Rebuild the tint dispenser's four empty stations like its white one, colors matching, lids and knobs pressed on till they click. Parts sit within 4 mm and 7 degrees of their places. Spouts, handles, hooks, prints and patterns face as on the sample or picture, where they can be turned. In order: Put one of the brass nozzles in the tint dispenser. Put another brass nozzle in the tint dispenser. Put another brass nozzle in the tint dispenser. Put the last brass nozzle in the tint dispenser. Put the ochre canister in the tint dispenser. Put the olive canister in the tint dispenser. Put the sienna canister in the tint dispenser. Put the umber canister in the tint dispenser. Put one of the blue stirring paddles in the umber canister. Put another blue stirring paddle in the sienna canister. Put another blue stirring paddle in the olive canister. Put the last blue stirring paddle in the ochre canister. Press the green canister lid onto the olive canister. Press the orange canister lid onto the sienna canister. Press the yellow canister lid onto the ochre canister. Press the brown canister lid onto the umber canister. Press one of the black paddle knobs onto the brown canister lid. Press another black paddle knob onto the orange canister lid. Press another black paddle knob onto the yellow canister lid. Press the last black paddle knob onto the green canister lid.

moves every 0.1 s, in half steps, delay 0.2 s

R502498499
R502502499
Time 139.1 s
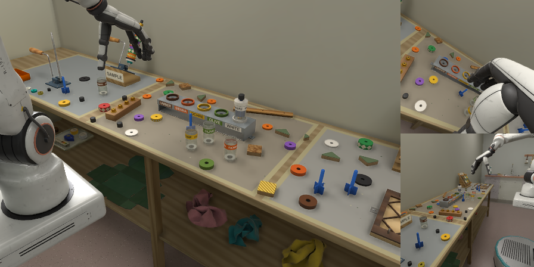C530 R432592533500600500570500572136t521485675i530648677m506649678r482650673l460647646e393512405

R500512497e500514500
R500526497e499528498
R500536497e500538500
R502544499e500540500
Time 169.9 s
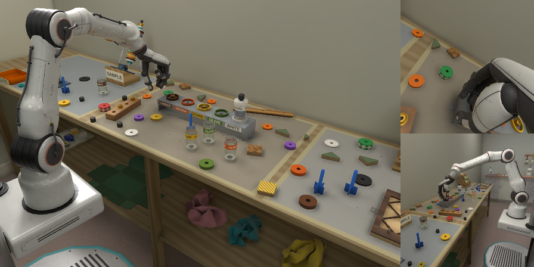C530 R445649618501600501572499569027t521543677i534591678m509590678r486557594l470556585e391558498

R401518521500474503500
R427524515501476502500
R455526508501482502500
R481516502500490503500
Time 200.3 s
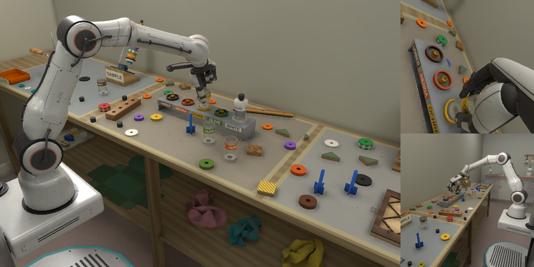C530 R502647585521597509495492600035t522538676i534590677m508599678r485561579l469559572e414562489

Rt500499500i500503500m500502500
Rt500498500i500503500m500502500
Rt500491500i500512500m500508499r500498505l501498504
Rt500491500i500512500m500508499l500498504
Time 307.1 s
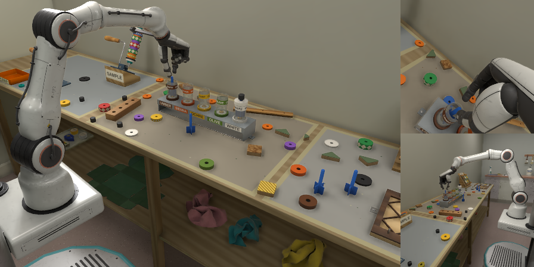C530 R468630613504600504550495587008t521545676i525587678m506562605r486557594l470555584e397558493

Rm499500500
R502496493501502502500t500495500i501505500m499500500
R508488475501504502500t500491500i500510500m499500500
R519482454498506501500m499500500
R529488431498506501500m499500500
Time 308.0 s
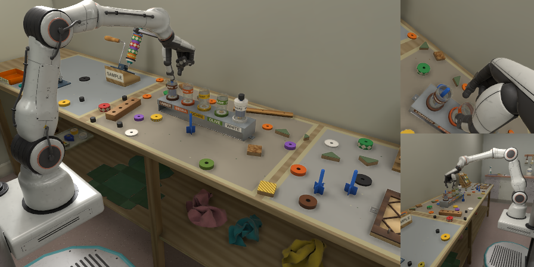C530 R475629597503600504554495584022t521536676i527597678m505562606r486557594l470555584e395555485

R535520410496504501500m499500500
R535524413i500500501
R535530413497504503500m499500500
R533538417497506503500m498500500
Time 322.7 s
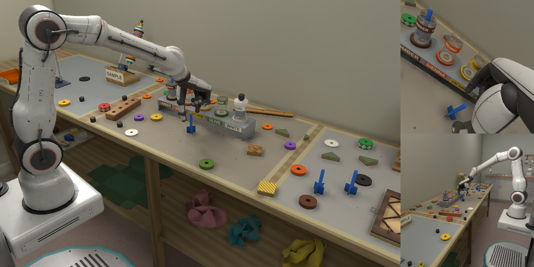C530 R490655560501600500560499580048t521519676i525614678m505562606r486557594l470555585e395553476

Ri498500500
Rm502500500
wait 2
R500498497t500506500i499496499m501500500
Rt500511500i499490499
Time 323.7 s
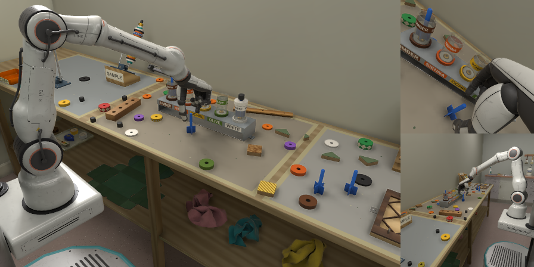C530 R490655560501600500560499580036t521527677i521607678m509562606r486557594l470555585e396553476

Rt500510500i500489500
Rt500502500i500498500m500500499r500500499
Rt501506499i501494499m500500497r500500497l500500498
Rt500502500i499498500m500501500r501500500l500500501
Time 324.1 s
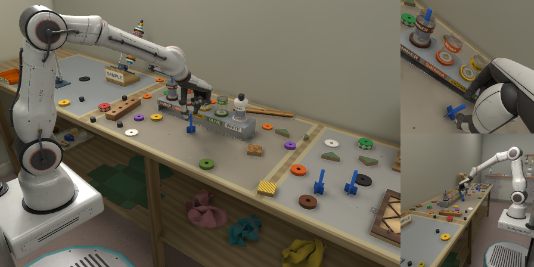C530 R490655560501600500560499580020t521537677i522595678m509562605r486557594l470555585e396553476

Ri500497500r500500501l501500500
Rt500506499i500494499m500500498r500501498l500501498
Rt500501500i500499500m500500501r499500500l501500500
Ri499502500r500500501l500500501
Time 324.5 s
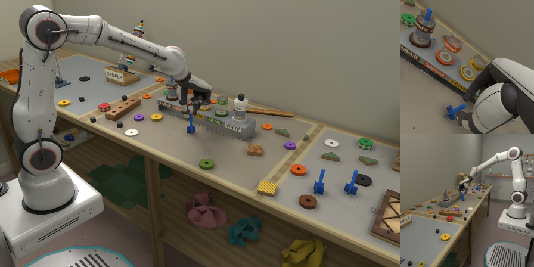C530 R490655560501600500560499580013t521542676i522590678m509562605r486557593l470555585e396553476

hold
hold
hold
Rt500502500i501498500
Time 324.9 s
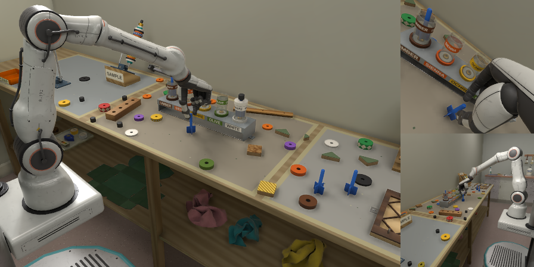C530 R490655560501600500560499580011t521544676i522590678m509562605r486557594l470556585e396553476

Rt500504500i501496500m499500500
hold
Rt500504500i500496500
Rt500503500i500497500
Rt500503500i501496500
Rt500503500i501496500
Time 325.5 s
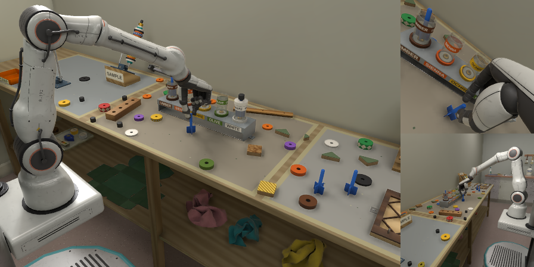C530 R490655560501600500560499580005t521548676i523586678m508562606r486557594l470556585e396553476

Rt500504500
Ri499496500m501500500
Rt499500500i499500500
Rt500504498i500495498m501500498r500500498l500500499
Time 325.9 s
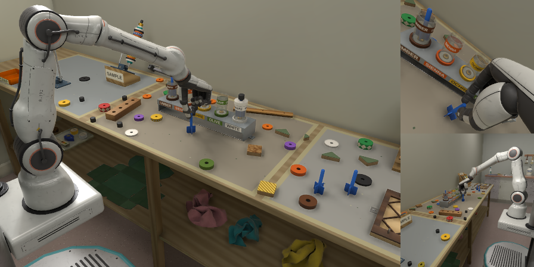C530 R490655560501600500560499580000t522551676i524582678m508562606r486557594l470556585e396553476

Rt501509497i502491497m500499495r500500496l501500496
Rt502512496i502489496r500500496
Rt501511497m500500495r500500496l501501496
Rm500500495r500500496l501501496
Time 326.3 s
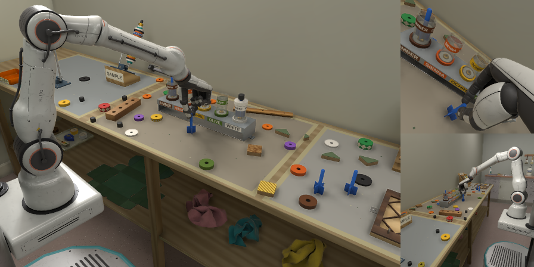C530 R490655560501600500560499580000t521552676i523580678m509562603r486557592l470556583e396553476

Rr500500496
Rm500500496r500501496l500501497
R499496498m500500496r500501496l500501497
R499478498500498500500
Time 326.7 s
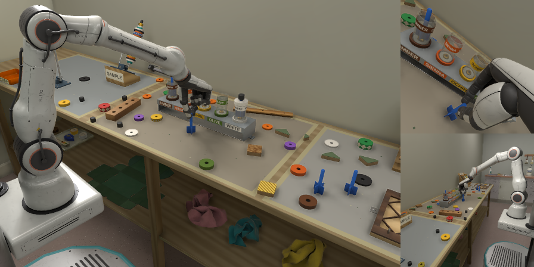C530 R490655560501600500560499580000t521553676i523580677m509562597r486557587l470557578e396553476

R499456498500494500500m500500496r499501496l500501497
R500432500500486500500
R499414506500480500500m500501496r499501497l500501498
R500404513500476500500r500502498l500501498
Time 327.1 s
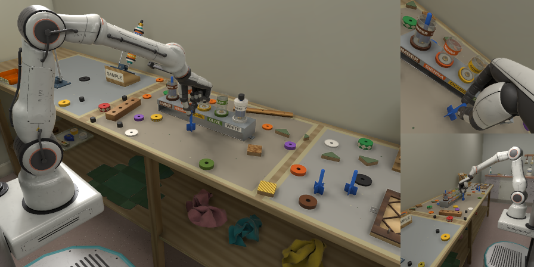C530 R490651560501600500558499582000t521553676i523580677m509562593r486558583l470558575e395553475

R498404520501472502500
R495408532500470503500
R495416545498468501500
R492432558500466500500
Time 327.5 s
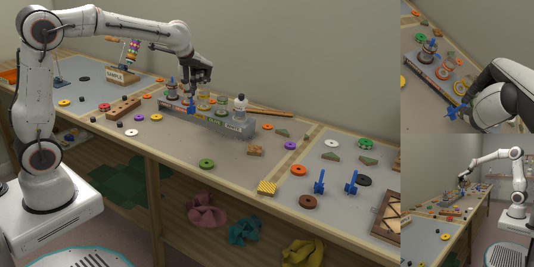C530 R490634562502600500545499589000t521553676i523580677m509563590r486559580l469559573e395553474

R492450566501466502500
R490466580501470502500
R489480588501474502500
R489490591501474502500
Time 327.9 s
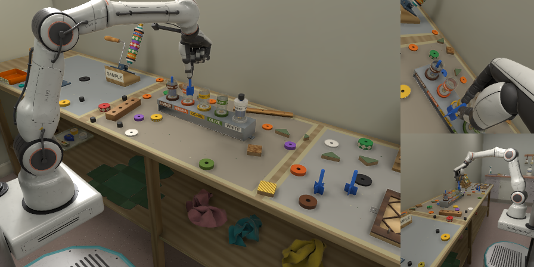C530 R489616575501600500519500598000t521553676i523580677m509563589r486560580l469559572e403556481

R489498588501476502500
R490510564503480500500
R495518538503486500500
R497512513503494500500
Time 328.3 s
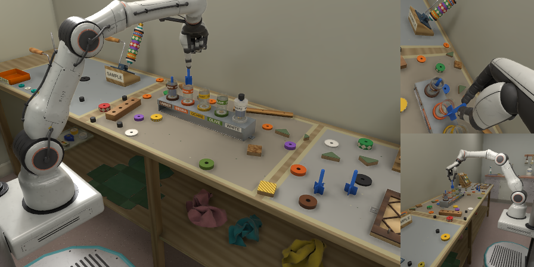C530 R487614594501600499499501600000t521553676i523580677m509563589r486560580l469559572e414565495

hold
hold
hold
hold
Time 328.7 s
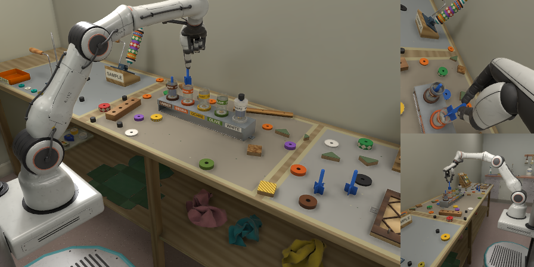C530 R486616599501600500493500600000t521553676i523580677m509563589r486560580l469559572e417568499

hold
R502506496504496502500
R503514495507490502500
R503522495
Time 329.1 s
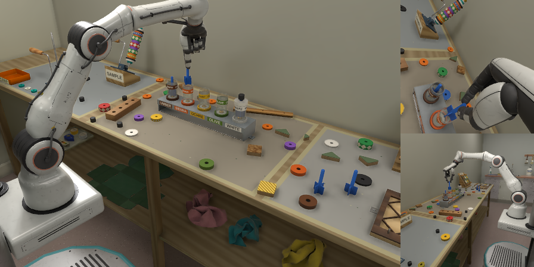C530 R486616600501600501492499600000t521553676i523580677m509563589r486560579l469559572e417568499

R500526497
R496540498
R496554498
R499556498
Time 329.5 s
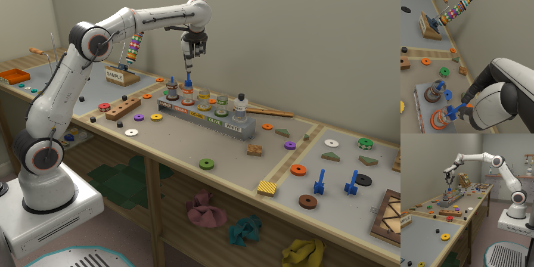C530 R487621599500600503488497599000t521553676i523580677m509563589r486560580l469559572e418568498

R499548498
R497532497
R497518497
R500506497
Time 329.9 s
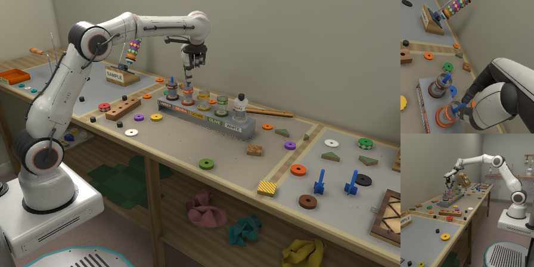C530 R486634599499600503488497599000t521553676i523580677m509563589r486560580l469559572e418568498

hold
R499498498
hold
Rt501508498i501492498m500501500r500501500
Rt500503499i500497499m500501500
Rt500499500i500501500m500499500r500499500
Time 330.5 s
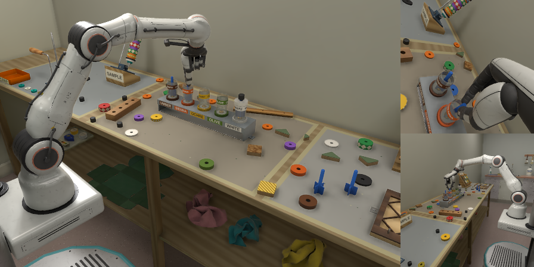C530 R486636599500600503488497599000t521553676i523580677m509563589r486560580l469559572e418568498

Rm500499500r500499500
Rt500498500i500502500
Rt500498500i500502500
Rt500496500i499504500
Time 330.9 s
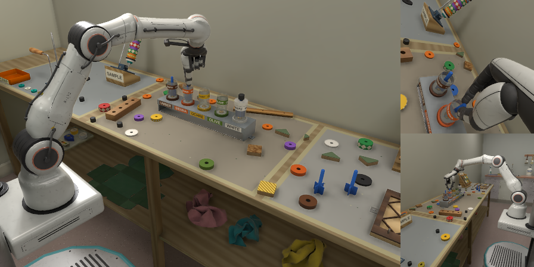C530 R486636599500600503488497599000t521551676i523582678m509563589r486560580l469559572e417568498

Rm500500503r500499502l500499502
Rt500497500i499503500m500500506r500499506l501498505
Rm500499506r500499505l501497508
Rt500499500i499501500m499499510r500499509l500499506
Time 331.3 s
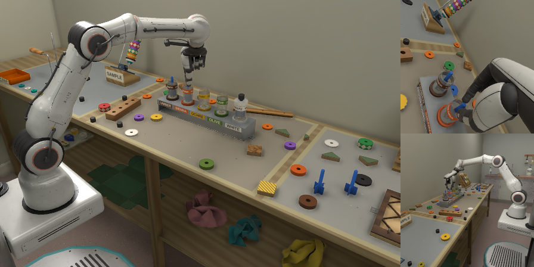C530 R486635599500600503488497599005t521548676i523585678m509563590r486559580l469559572e417568498

Rl500499503
Rm499501506r499499506l500500502
Rm500500503l501500502
Rm500500503r500500503l501500502
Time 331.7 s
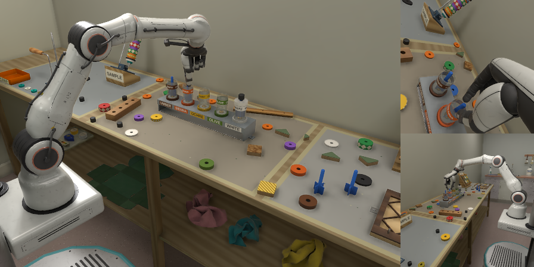C530 R486635599500600503488497599007t521546676i522587678m509561600r486557590l469557580e417568498

R499494498t500499500m500500503r500500502l501500502
R499474498i501500500l500500502
R500454497m499500501l500499502
R500446497
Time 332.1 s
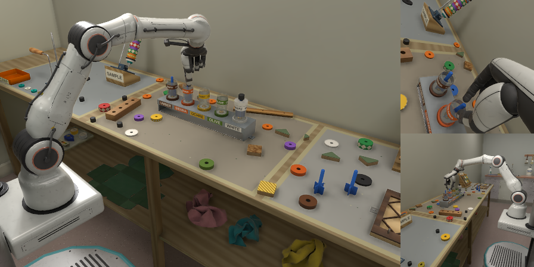C530 R486635599500600503488497599007t521546676i522587678m509561604r486557593l470556582e417568498

R499454498
R499474498
R499490498
hold
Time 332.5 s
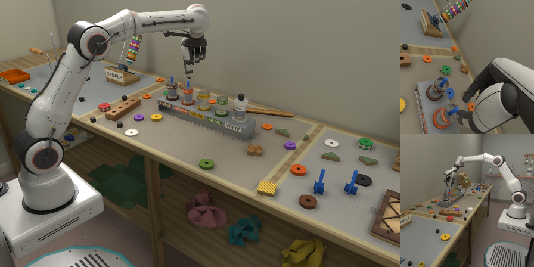C530 R486626599500600504489496599008t521545676i523587678m508562605r486557594l469555584e417567497

hold
B500499500
B501492500
B502479500
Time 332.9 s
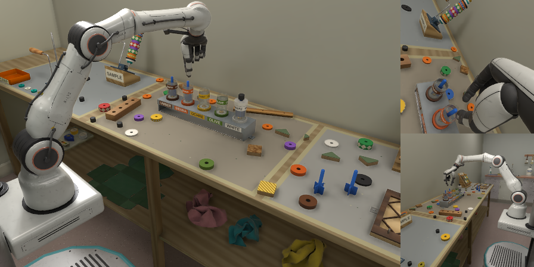C530 R486625599500600503488497599008t521545676i523587678m508562605r486557594l469555584e417568498

B504464500
B505452500
B506445500
Rm499500500 B507442500
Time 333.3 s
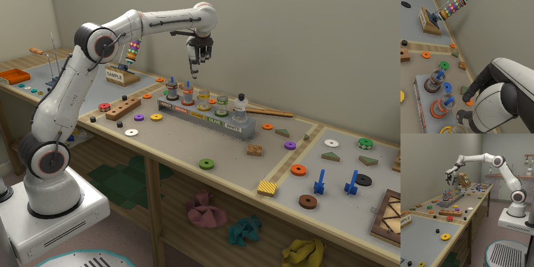C530 R493625594500600503488497599008t521545676i523587678m508562605r486557594l469555584e424568493

B507443500
B506450500
Ri500501500m499500500 B505460500
Ri501501500 B503472500
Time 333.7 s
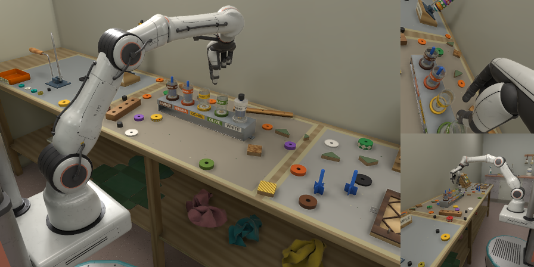C530 R516625577500600504488496599008t521545676i523587678m507562605r486557594l469555584e444568477

Rm499500500 B501486500
hold
Ri501501500
hold
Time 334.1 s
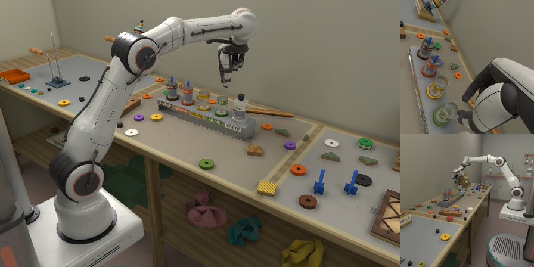C530 R524624570499600504488496599008t521545676i524587678m507562606r486557594l469555584e455568469

Rm499500500
hold
hold
R507484487500514500500t500497500i499503500
R519472469500526500500t500492501i501509501
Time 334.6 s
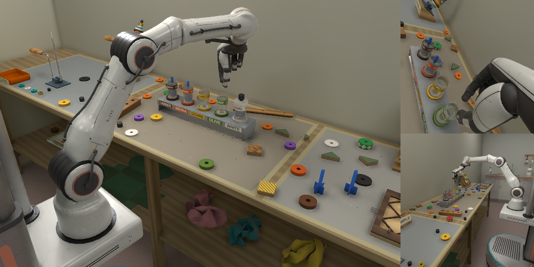C530 R523625571500600503488497599008t521545676i526587678m506562606r486557594l469555584e454568469

R534474444500530500500t501491501i502510501m499500500
R548488425500530500500t501493500
R556498416500528500500
R555504415497522500500
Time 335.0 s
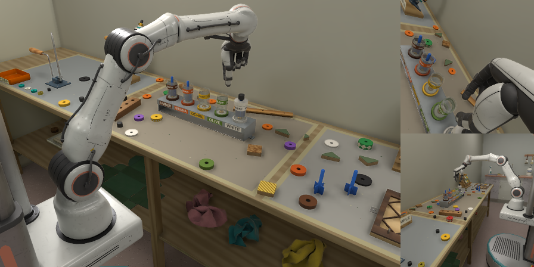C530 R527621565500600503504497600018t521539677i527594678m506562606r486557594l469555584e451564465

R556510413497518500500
R556512414499516498500
R558514412499514498500
R557516415497514500500
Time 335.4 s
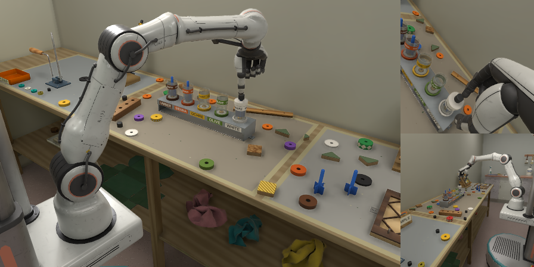C530 R540622547500600503522497598023t522536676i528597679m505562606r486557594l469555584e450561457

R556518416497518500500
R555518415497520500500
R555516415499520498500
R557518415499522498500
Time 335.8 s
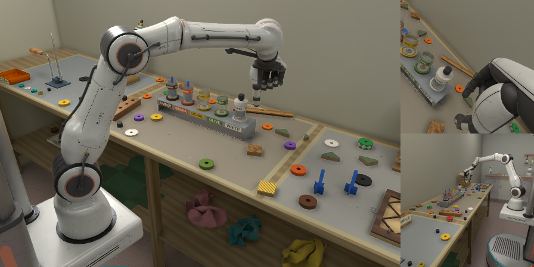C530 R551625530500600503532497595023t522536676i528597679m505562606r486557594l469555584e452560452

R554518418497520500500
R554518418497518500500
R555516415499516498500i499500499
R555518415499516498500
